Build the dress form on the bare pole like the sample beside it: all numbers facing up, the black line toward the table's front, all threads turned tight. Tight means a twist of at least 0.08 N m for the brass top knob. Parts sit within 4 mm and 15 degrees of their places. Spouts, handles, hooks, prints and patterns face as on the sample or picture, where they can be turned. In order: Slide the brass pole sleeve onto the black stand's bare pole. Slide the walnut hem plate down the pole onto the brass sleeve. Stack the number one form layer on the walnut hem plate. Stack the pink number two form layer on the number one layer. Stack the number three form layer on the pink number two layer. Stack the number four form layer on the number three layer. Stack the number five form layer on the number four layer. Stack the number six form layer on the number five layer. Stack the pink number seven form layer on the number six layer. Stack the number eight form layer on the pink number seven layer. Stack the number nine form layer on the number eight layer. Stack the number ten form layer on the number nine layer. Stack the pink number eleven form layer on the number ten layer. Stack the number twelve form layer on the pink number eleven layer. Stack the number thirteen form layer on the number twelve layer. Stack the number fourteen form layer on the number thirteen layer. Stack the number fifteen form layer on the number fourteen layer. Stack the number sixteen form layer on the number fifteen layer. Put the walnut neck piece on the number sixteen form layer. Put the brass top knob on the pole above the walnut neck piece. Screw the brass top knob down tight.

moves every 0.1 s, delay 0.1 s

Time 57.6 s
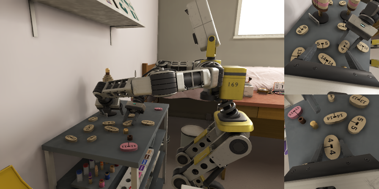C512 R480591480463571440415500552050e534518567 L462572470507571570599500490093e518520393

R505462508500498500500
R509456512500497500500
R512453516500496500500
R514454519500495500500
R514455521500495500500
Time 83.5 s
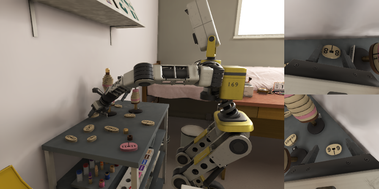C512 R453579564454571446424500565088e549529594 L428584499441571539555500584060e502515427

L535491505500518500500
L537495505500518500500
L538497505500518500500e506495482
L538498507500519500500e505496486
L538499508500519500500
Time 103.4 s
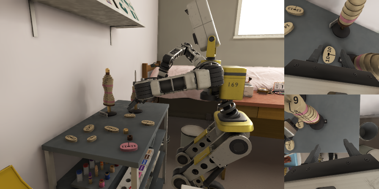C512 R524556557466594503510500599075e585485610 L478579514429571504506500600059e503535441

R500500500 L500509499
L500519499e501505499
L500524499
L500522501
L500519501
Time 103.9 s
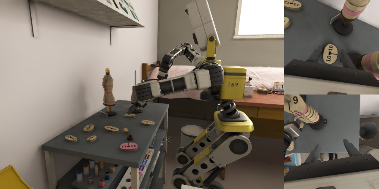C512 R524556557466594504510500599075e585485610 L478587514430571504506500600059e503537441

L500513500
L501506500
hold
hold
L500500500500500500489
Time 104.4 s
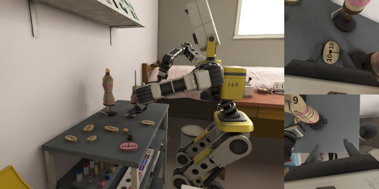C512 R524556557466594504510500599075e585485610 L478591514430571504507500600059e504540441

hold
hold
hold
L500498500
L500486500500501500500
L499474501500504500500
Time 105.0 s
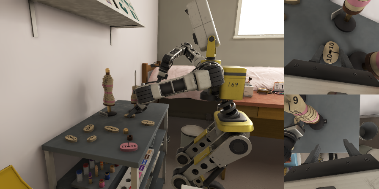C512 R524556557466594504510500599075e585485610 L478591514430571505507500600049e504540441

L500468501500510500500
L500467502500515500500
L501467502500518500500
L501468503500519500500
L501469503500519500500e500477476
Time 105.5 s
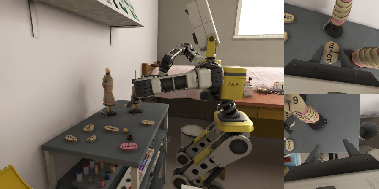C512 R524556557466594504510500599075e585485610 L479573515433571521530500595049e502531434

L501469503500519500500
L501469504500519500500
L501469504500519500500
L502469504500519500500
L502469504501519500500
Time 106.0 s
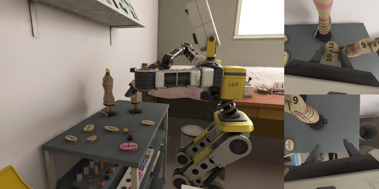C512 R524556557466594504510500599075e585485610 L479556517444571543562500579049e504520422

L501469505500519500500
L502469505500519500500
L502469506500519500500
L502470506500519500500e503486495
L503470506500519500500e501489500
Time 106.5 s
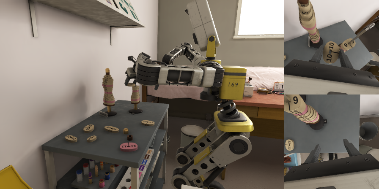C512 R524556557466594504510500599075e585485610 L480540519463571560585500552049e506513415

L504470507500519500500e500492502
L504471508500520500500
L504471509500520500500
L505471511500519500500
L506473514500519500500
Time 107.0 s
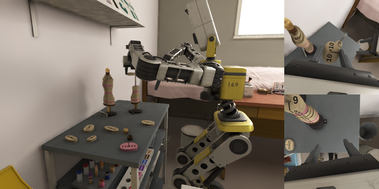C512 R524556557466594504510500599075e585485610 L483522524489571570599500515049e505508420

L507477519500519500500
L509483523500519500500
L510492526500518501500
L509499526500517501500
L508505522500513500500
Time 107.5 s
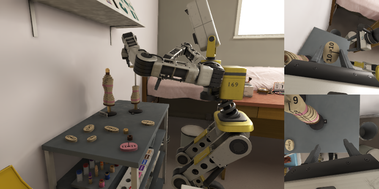C512 R524556557466594504510500599075e585485610 L487514535511571570599500484049e503506433

L506507517501509500500
L504505509501505500500
hold
L500500500
hold
hold
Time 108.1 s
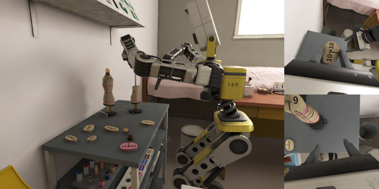C512 R524556557466594504510500599075e585485610 L489516541520570568596500472049e502508442

L501503501
L501506502
L501508502
L501509501
L500510500
L500511500
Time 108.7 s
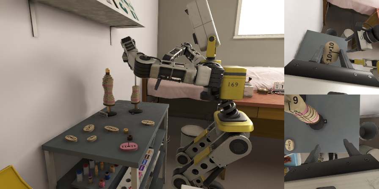C512 R524556557466594504510500599075e585485610 L489520542520570568596500472049e502509442

L500514500
L500518500
L500527500
L500536500
L500538500
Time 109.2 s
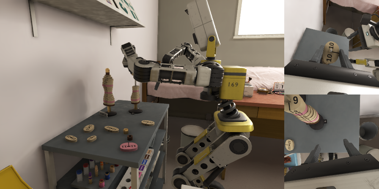C512 R524556557466594504510500599075e585485610 L489529542520570568596500472049e501515440

L500536500
L500528499
L500519499
L500509500
hold
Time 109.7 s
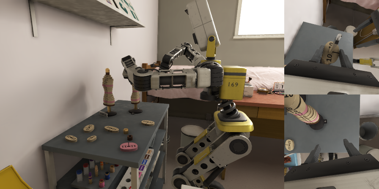C512 R524556557466594504510500599075e585485610 L489546542520570568596500472049e501524438

L500500500499500500500
hold
hold
L500500500500500500525
R500500498 L499499498
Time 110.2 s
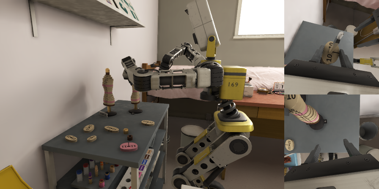C512 R524556557466594504510500599075e585485610 L489546542520571568596500472049e501524438

R497504487500502501500 L496496486500498500500
R493509474500504502500 L492492471499495500500
R489512462501505503500 L489492461499489500500
R488514456501505504500 L488496459498484501500
R488515454500506504500e451491454 L489501458497482501500
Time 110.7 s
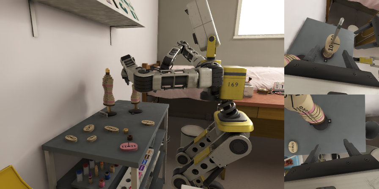C512 R521559547464593506515500599075e573481602 L486544531514572569598500481074e502523428

R488515454500506504500e455494451 L490505459497481500500
R488515453501506505500 L491509460497481499500
R488515453501506505500 L491511461497481499500
R489515453501506504500 L492512461497481499500e517494467
R489514454500506504500 L493512461497481499500
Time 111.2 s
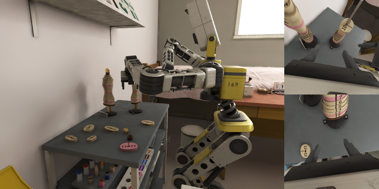C512 R515567522457590512526499596075e549480575 L481547509489575565599500516074e509521406

R489515454501506504500e479513446 L495512460497482500500
R488515454501506504500e484514444 L496513460497482499503
R489515455501505504500 L497514460498481499500
R490513457501505504500e489525457 L499514461498481499500
R492511465501504504500e490529468 L501514461498481498500
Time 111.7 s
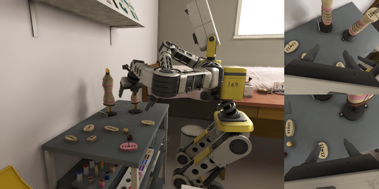C512 R509576497453586519537500593075e539488546 L479554488469578554587500549077e520520390

R494508474501503503500e493526478 L502514461498481498500
R496505486e497515489 L502514461498481499500
L503514460498481499500
L503514460498481498500
L503514461499481498500
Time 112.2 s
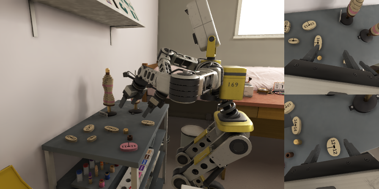C512 R506579485451584523542500591075e536498535 L480561466454580538564500577077e533520379

L503515461499481499500
L503515461499481499500
L503514461499481498500
R500500500500501500500 L502514460499481498500
L503514461499481499500
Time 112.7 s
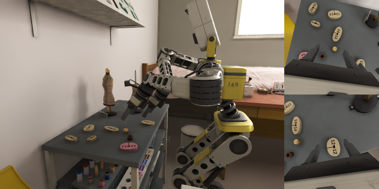C512 R506579485450584523541500591075e536498535 L482569445446582519533500594077e547520372

L503515461500481499500
L503514462500482499500
L503513463500483499500
L503511469499485499500
L502508477500488499500
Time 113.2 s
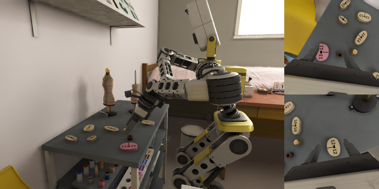C512 R506579485451584523542500591075e536498535 L484577422445584498496500600077e559518368

L501505487
L500502495500498500500
L500500500
hold
hold
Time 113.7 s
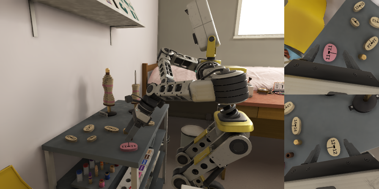C512 R506579485451584523542500591075e536498535 L484579417446584494488500599077e560518367

hold
L499510501
L499520501
L500524501
L501523500
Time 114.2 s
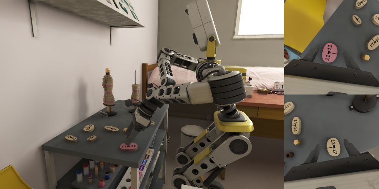C512 R506579485451584523542500591075e536498535 L484584418446584494488500599077e558518368

L500518500
L500512500
L500506499
hold
L500500500
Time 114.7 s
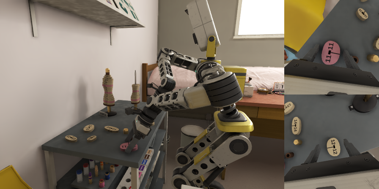C512 R506579485451584523542500591075e536498535 L484592418446584494488500599077e556519368

L500500500499501500476
hold
L500500501500500500500
hold
L500498500
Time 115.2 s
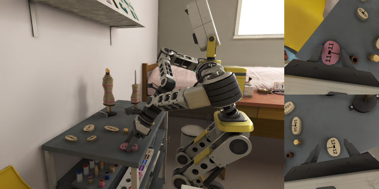C512 R506579485451584523542500591075e536498535 L484592418446584493489500599055e555519368

L500487501500501500500
L500474505500503500500
L501463512500508500500
L502456520500513500500
L503455527500517500500
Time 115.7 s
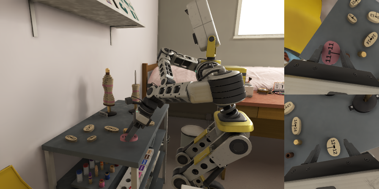C512 R506579485451584523542500591075e536498535 L484577423445584500500500600055e559518368

L504457532500518500500
L503460535500518499500
L502461536500518499500
L501461536500519500500
L501462536500519500500
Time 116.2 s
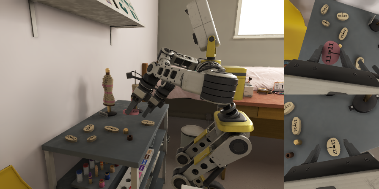C512 R506579485451584523542500591075e536498535 L486556439448584516530500595055e553518369

Re500500499 L500462536500518500500e469495513
L499463536501518500500
L499462536501518500500
L500464536500518500500
L500464537500518500500
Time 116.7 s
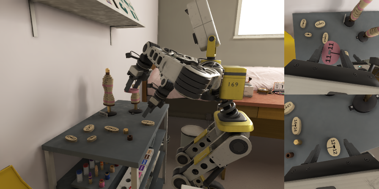C512 R506579485451584523542500591075e536498535 L486536459457584533561500579055e537515377

L500465537500518500500
L500466538500518500500
L500468539501518500500
L500472541501518500500e476484533
L501476542500518500500e478484535
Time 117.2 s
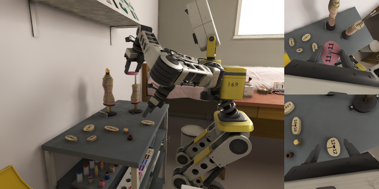C512 R506579485451584523542500591075e536498535 L486518480471584546584500554055e519509393

L502480545500518501500e479486539
L502484546501518501500e481490540
L502489547501518500500e483492542
L503495548500518500500e486494542
L504502548500518500500
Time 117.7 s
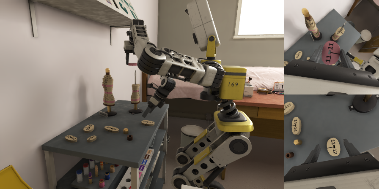C512 R506579485451584523542500591075e536498535 L486509504488584553597500523055e508502414

L504506547501518500500
L504509546501518500500
L505509546500518500500
L505510544500517500500
L504511540501516500500
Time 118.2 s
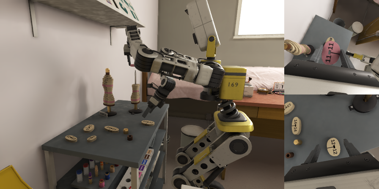C512 R506579485451584523542500591075e536498535 L489513530507584553599499488055e503502438

L502511532501512501500
L501509523500508501500
L501505512500504500500
hold
hold
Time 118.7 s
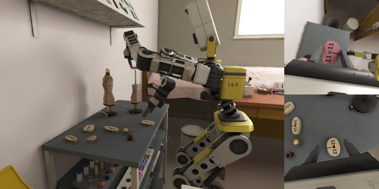C512 R506579485451584523542500591075e536498535 L490517543516584552596499472055e504503454

hold
R500509500e496512502 L500503499
R500519500e493524504 L501506499
R500524500e493530505 L500508499
R499523500e495528503 L500508500
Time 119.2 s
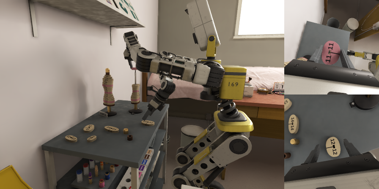C512 R506585485451584523542500591075e534503536 L490519542515584552596500472055e504504453

R500518500e497521502 L500509500
R500512500500500500475e498516503 L500511500
R500506500e499508502 L500513500
R500502500 L500516500
L500524500
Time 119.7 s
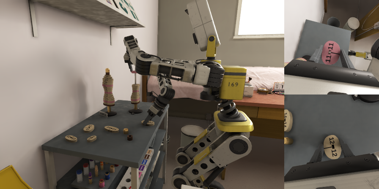C512 R506591485451584523542500591053e533513537 L490525542515584552596500472055e503507451

L500531500
L500533500
L500532499
L500525499
L499517500
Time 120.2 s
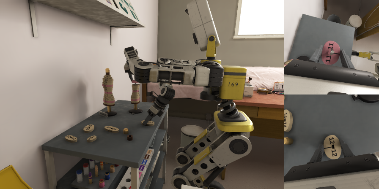C512 R506591485450584523542500591053e533513537 L490541542515584552596500472055e502516448

L500508500
L500502500
hold
hold
hold
L500500500500500500525
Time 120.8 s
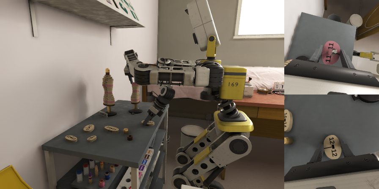C512 R506591485450584523542500591053e533513537 L490544542515584552596500472055e502518447

hold
hold
hold
R500495501500499499500e499502506 L498496494
R500482502500498499500e499499512 L495488484500501500500
